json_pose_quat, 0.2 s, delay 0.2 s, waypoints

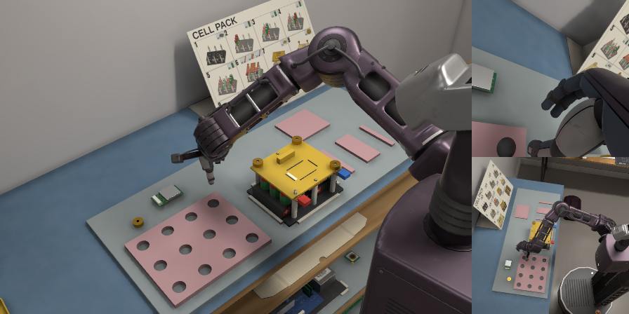R 584 -109 972, -1 -1 -100, 79 -62 0, 36, tips 13 15 104, 20 63 105, 5 64 105, -8 34 56, -18 33 50. Base. Camera -23 449 1708, 52 -56 -65, -75 -65 -4
{"arm": {"position": [0.584, -0.109, 0.972], "rotation": [0.003, 0.900, 0.436, -0.006], "gripper": 0.036, "thumb": [0.013, 0.015, 0.104], "index": [0.020, 0.063, 0.105], "middle": [0.005, 0.064, 0.105], "ring": [-0.008, 0.034, 0.056], "little": [-0.018, 0.033, 0.050]}, "base": [0.000, 0.000, 0.000]}

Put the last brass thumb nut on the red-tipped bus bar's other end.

{"arm": {"position": [0.604, -0.072, 0.958], "rotation": [0.003, 0.821, 0.570, 0.000], "thumb": [0.012, 0.014, 0.104], "ring": [-0.008, 0.034, 0.055], "little": [-0.018, 0.033, 0.049]}}
